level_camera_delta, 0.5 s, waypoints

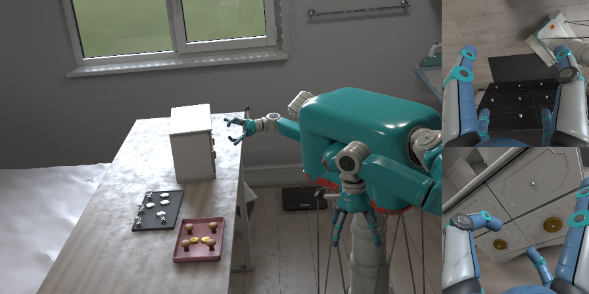R -68 925 2213, -98 3 -19, -2 97 23, 50, tips 0 -32 112, 96 0 109, 0 32 112, -96 0 108. L 267 817 1195, 1 100 -1, -58 2 82, 126, tips 0 73 123, 73 0 123, 0 -73 123, -73 0 123. Base. Camera 1065, -4 41 91, 99 11 0

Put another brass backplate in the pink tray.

R477551549484516502501t500500500i500500500m500500500r500500500 L500500500500500500500 B500500500
